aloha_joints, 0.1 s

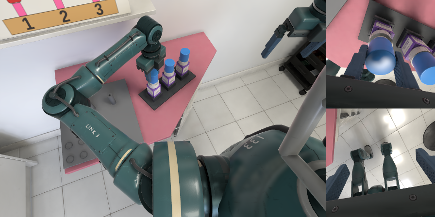R joints 128 38 -100 104 -57 97 -115, 392 -140 357, 0 0 -100, 0 -100 0, 110. L joints 82 53 -77 102 87 -98 98, 464 256 175, 0 0 -100, 77 -64 0, 42. Torso joints 368. Base. Camera 54 235 705, 44 -2 -90, -4 -100 1
[1.440, 0.926, -1.336, 1.780, 1.519, -1.709, 1.717, 0.38, 2.242, 0.658, -1.744, 1.814, -1.002, 1.684, -1.999, 1.00, 0.368, 0.000, 0.000, 0.000]

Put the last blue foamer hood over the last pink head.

[1.436, 0.926, -1.338, 1.776, 1.516, -1.705, 1.713, 0.29, 2.242, 0.657, -1.744, 1.814, -1.002, 1.684, -1.999, 1.00, 0.368, 0.000, 0.000, 0.000]
